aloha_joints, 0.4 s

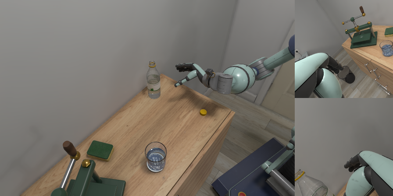R joints -5 29 6 121 -40 -98 141, 427 -562 142, 69 -59 -41, -64 -77 2, 96, tips 15 -12 123, 21 106 124, 4 106 126, -13 107 122. L joints 107 13 -79 112 73 -103 95, 451 -47 358, 0 0 -100, -100 0 0, 96, tips 15 12 123, 21 -106 124, 4 -106 125, -13 -107 122. Torso joints 412. Camera 867 -14 793, -29 -59 -75, -85 52 -7
[1.861, 0.228, -1.370, 1.958, 1.273, -1.805, 1.658, 1.00, 0.015, 0.012, 0.123, 0.021, -0.106, 0.124, 0.004, -0.106, 0.125, -0.013, -0.107, 0.122, -0.083, 0.514, 0.111, 2.106, -0.702, -1.706, 2.462, 1.00, 0.015, -0.012, 0.123, 0.021, 0.106, 0.124, 0.004, 0.106, 0.126, -0.013, 0.107, 0.122, 0.412]

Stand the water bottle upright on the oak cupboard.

done
